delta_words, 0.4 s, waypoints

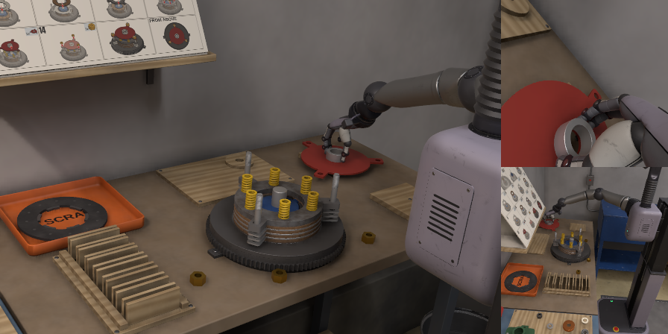R 260 644 1532, -1 100 0, -56 0 83, 40, tips 14 13 104, 20 65 105, 6 66 105, -8 33 49. Base. Camera 676, 3 41 91, 100 -8 0

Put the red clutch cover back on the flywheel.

R left 2 up 37 near 4 tipaway 0 close 15t502539486i498479495m499479493r500501498
